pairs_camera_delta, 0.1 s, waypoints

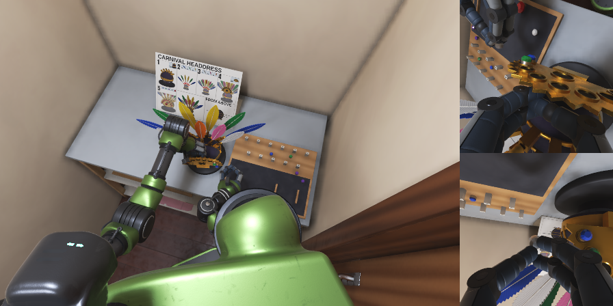R 8 69 1159, 9 -60 80, -98 6 16, 0, tips 0 -7 145, 12 9 148, -12 2 145. L -115 3 1162, 57 32 76, -82 31 49, 0, tips 0 -1 138, 12 2 143, -12 2 143. Base. Camera 2022, 0 -42 -91

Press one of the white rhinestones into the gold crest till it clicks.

R: position x=-76 y=+5 z=-26 rotation rx=+22.1 ry=-3.4 rz=-5.6 grip=+1 thumb thumb_x=+0 thumb_y=+9 thumb_z=-4 index index_x=+0 index_y=-11 index_z=-4 middle middle_x=+0 middle_y=-3 middle_z=-1 | L: position x=-1 y=+0 z=+0 thumb thumb_x=+0 thumb_y=+1 thumb_z=+1 index index_x=+0 index_y=+1 index_z=+0 middle middle_x=+0 middle_y=+1 middle_z=+0 | base forward=+0 left=+0 turn_left=+0.0
